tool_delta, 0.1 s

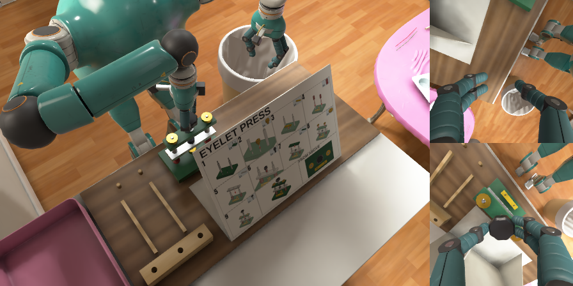R -64 697 478, 0 100 0, 2 0 100, 38, tips 0 -28 145, 12 25 146, -12 27 147. L 137 686 680, 0 100 0, -85 0 52, 46, tips 0 32 145, 12 -31 146, -12 -31 146. Base. Camera 900, 0 86 51, 100 -1 0

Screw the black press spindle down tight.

R499499500500500555485t500511497i500490497m500487497 L500499500500500500501t500499500i500500500m500500500 B500500500
